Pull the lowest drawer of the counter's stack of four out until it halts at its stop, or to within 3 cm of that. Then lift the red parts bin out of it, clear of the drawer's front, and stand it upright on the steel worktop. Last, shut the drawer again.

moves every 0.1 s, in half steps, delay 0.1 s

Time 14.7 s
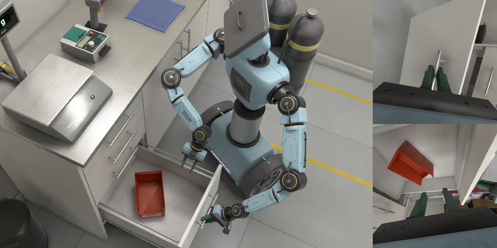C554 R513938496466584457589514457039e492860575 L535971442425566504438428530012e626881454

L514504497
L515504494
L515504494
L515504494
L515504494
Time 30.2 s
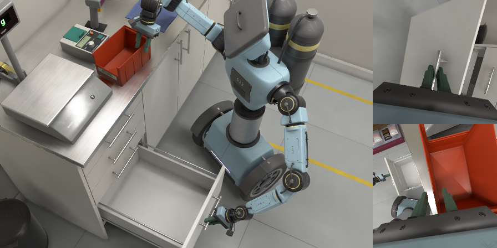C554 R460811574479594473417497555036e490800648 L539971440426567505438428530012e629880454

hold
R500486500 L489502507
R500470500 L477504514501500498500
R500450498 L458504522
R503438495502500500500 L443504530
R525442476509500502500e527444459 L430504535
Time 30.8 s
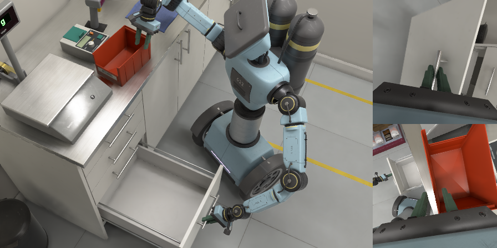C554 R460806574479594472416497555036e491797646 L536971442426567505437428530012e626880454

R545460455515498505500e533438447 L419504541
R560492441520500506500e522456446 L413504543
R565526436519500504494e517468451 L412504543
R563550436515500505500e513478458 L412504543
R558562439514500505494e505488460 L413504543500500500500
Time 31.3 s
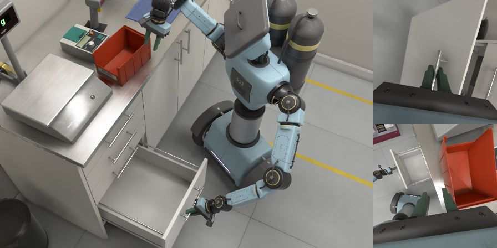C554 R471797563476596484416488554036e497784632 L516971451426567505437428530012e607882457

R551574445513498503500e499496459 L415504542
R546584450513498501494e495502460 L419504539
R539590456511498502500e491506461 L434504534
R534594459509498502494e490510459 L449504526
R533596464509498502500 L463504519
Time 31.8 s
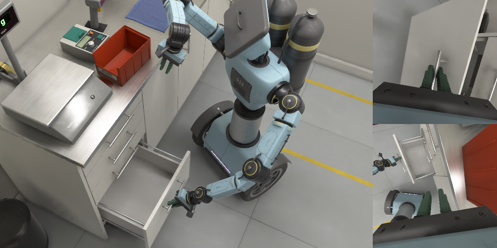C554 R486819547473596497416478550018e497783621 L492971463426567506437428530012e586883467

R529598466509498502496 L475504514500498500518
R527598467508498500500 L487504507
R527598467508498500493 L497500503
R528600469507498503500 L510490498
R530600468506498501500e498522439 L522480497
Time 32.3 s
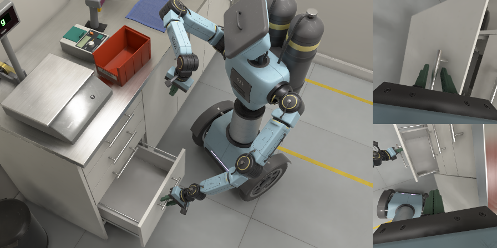C554 R495846537471596505416472546000e494788607 L486971466426567505437428530030e581883471

R528598469506498501500 L537466493
R528598469504498501500 L547454489500500500514
R526600471504498501500 L551444472
R524602472 L549438454500502500517
R522602472502498500500 L539446448
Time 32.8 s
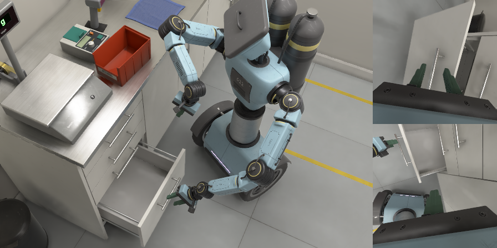C554 R503874529470595510416469543000e493797589 L496961463426567504437428530044e591873458

R521602475 L527458450500500500505
R519602475502500500500e510556444 L516470461
R519602475502500500500e514558445 L511480475
R517604476501498498500e515562449 L506490488
R515604478e514570454 L501496496
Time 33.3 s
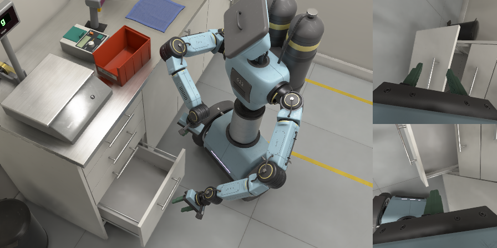C554 R508902522470595512415468542000e495813573 L503950452426567505437428530060e599863450

R515606478
R513606478
R511606479500498498500e511598475
R510606481e509612486
R507602484e511610495
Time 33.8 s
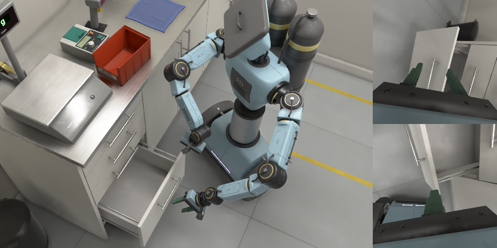C554 R512932516472595513414469541000e499835562 L503949451426567505437428530060e599862450

R503598487500500498500e515608503
R496586493e517586504
R489568496e515566505
R487550499e507552513
R488532503e503534512
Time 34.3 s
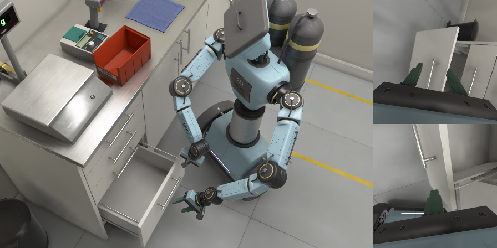C554 R512957513473595513414469541000e504861562 L503949451426567505437428530060e599862450

R493514504
R498504500
hold
hold
R491498504
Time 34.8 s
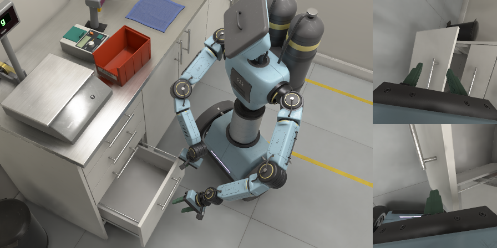C554 R511961514473595513414470541000e504865564 L503949451426567505437428530060e599862450

R481498508
R474500512502500501500
R472500513
R469500516503500505500
R465500516505500511500
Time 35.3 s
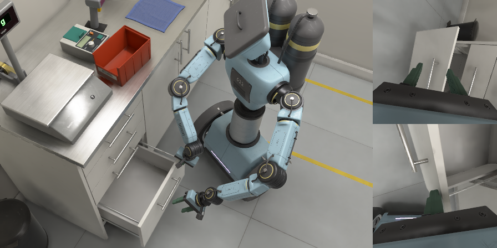C554 R505961516472595514414469541000e501865566 L503949451426567505437428530060e599862450

R444500525508500517500
R432500532509500521500
R418500538510500524500e488512517
R409498542513500528500e488518519
R405498543513502530500e491524523
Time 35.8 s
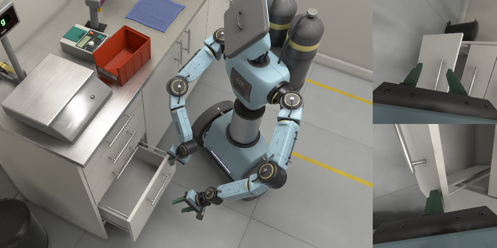C554 R490961524456588520421452537000e499865568 L503949451426567505437428530060e599862450

R405496541513500530500e492524520
R412496537513500528500e496524519
R420496535512500524500e498520517
R431498530508500517500
R440498526504500509500
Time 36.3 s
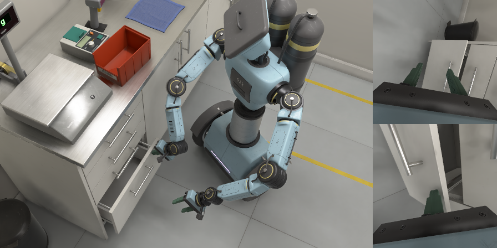C554 R467961534438572530434431530000e498871573 L503949451426567505437428530060e599862450

R450498522501500506500
R457498518
R464498514
R470498513
R476498510
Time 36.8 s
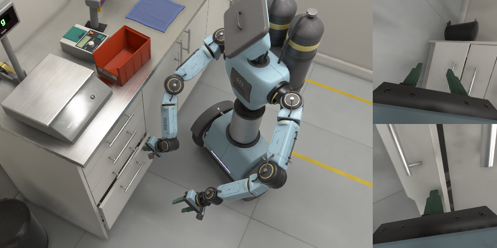C554 R456961540435570531437428530000e495872577 L503949451426567505437428530060e599862450

R483498506
R485498506500500500500
R493502504
R505500497
R522496491
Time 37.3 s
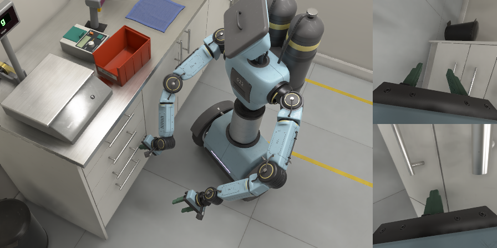C554 R452961542435570531437428530000e494871579 L503949451426567505437428530060e599862450

R539492483
R550488476500500500524
R559480472
R563472473500500500540
R558470476500500500530
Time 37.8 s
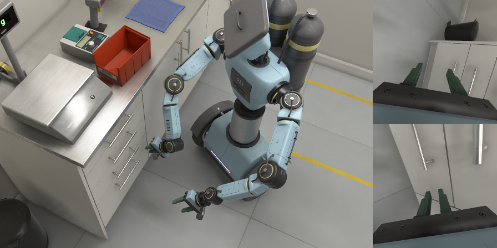C554 R462958536435570530437428530019e495870575 L503949451426567505437428530060e599862450

R544472479500500500527
R531478484
R522486491
R511494495
hold
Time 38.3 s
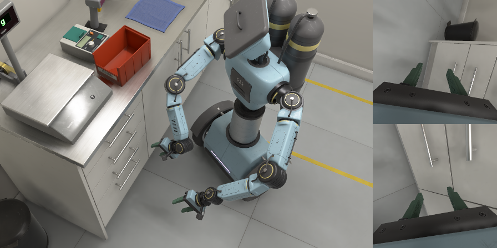C554 R474951531435570530437429530060e497866572 L503949451426567505437428530060e599862450

hold
R500500500
hold
hold
hold
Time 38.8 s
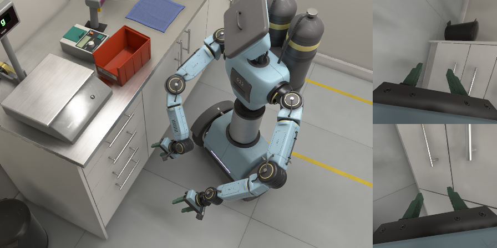C554 R474951531435570530437429530060e497866571 L503949451426567505437428530060e599862450

hold
hold
hold
hold
hold
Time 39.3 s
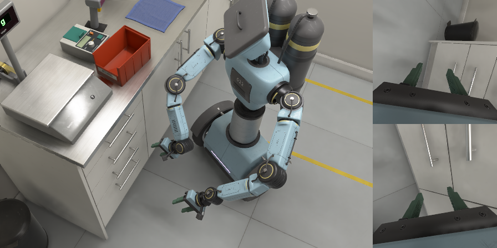C554 R474951531435570530437429530060e497866571 L503949451426567505437428530060e599862450

done
